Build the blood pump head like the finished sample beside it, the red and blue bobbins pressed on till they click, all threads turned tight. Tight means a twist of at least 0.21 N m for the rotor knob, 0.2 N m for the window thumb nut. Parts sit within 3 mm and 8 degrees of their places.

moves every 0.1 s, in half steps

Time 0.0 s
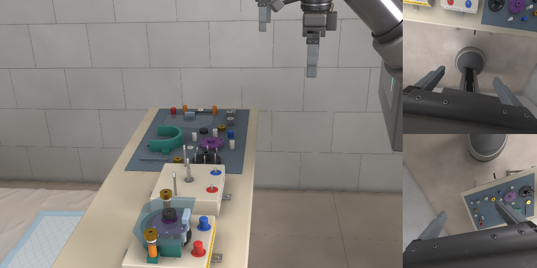C525 R545580617500600500476500403110e605507637 L558581507500600500524500597110e537504447

hold
R500494500 L500496500
R500482500e500482500 L500482500e500482500
R500466500e498466501 L500466500e500466500
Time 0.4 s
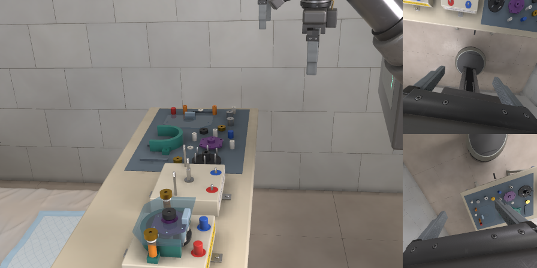C525 R545578618500600500476500403110e605505637 L558578507500600500524500597110e538503446

R502452499e500454500 L502452499e502454499
R502448499e502452496 L502448499e503452498
R500450500e502452496 L500450500e503454498
R500456500e500456497 L500456500e502456499
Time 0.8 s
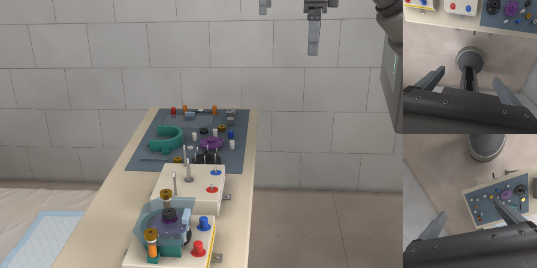C525 R545567617500600500476500403110e605495637 L558567507500600500524500597110e538493446

R500458500e500458500 L500458500e500458500
R500458500e498458501 L500458500e500458500
R500460500e498460501 L500460500e498460501
R500464500e498462504 L500464500e497462502
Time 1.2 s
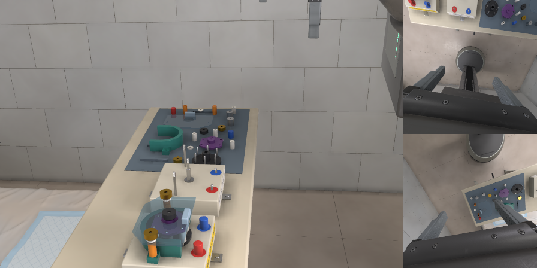C525 R545559618500600500476500403110e605486637 L558560507500600500524500597110e538484446

R502480499e498474507 L502480499e492472503
hold
hold
hold
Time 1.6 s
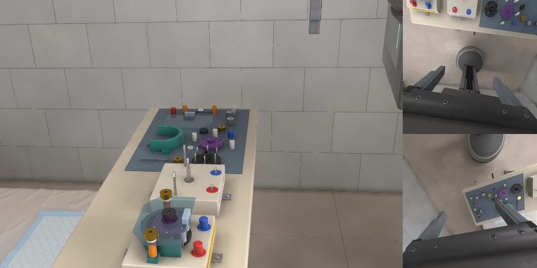C525 R545557617500600500476500403110e605483638 L558557507500600500524500597110e537481447

hold
hold
B501500505
B503500517
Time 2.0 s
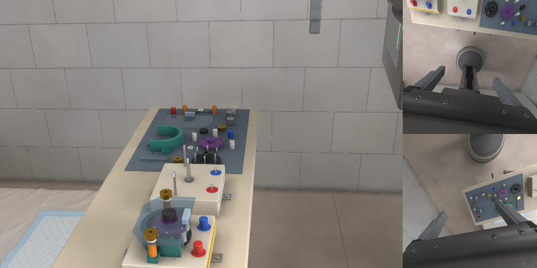C525 R544557617500600500476500403110e604483637 L558557507500600500523500597110e538481446

B505500533
R495500497 L495500497 B508500548
R492500493 B510501561
B512501568
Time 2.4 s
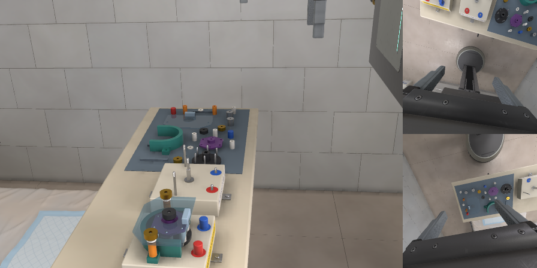C525 R525557602500600500491500400110e584483633 L555557495500600500509500600110e544481434

L499500496 B512501571
R502498499 B512501569
B511501564
B509501553
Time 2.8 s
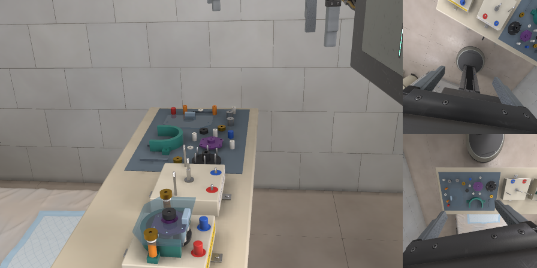C525 R503557578500600500511500401110e555483620 L554557480500600500489500599110e556481417

B506500540
R502498503 B504500524
hold
R503500508 L502498506
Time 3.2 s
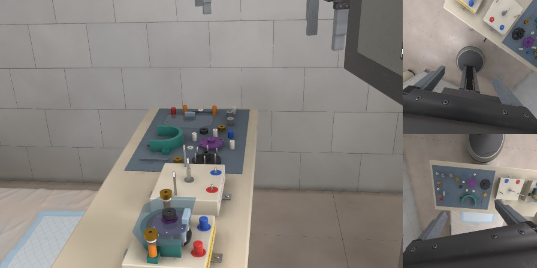C525 R498557570500600500517500402110e544483613 L555557475500600500483500598110e561481411

hold
hold
hold
hold
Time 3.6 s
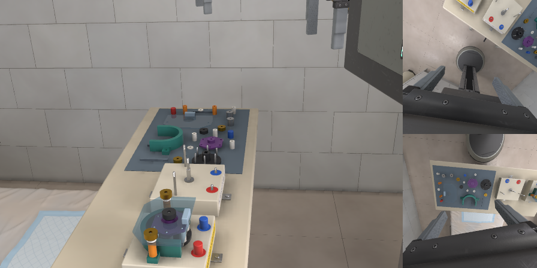C525 R498557571500600500517500401110e545483614 L555557476500600500483500599110e561481412

L508500491
L520500484
L535500473
L544498462
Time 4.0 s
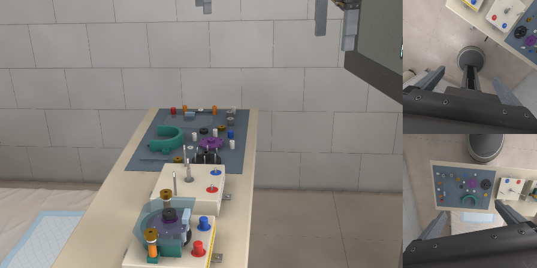C525 R498557571500600500517500401110e545483614 L560557472500600500483500599110e563481408

L549500456
L548500457e535498454
L538500467e550484463
L525500480e557474475
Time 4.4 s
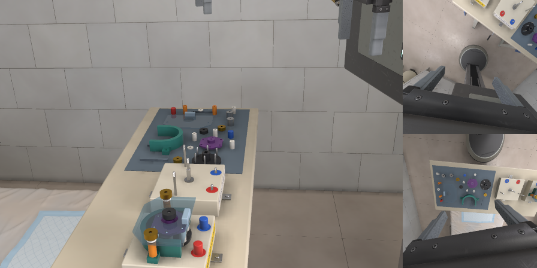C525 R498557571500600500517500401110e545483614 L569557463500600500483500599110e571480399

L514498492e540482489
Le515492496
L500500500
hold
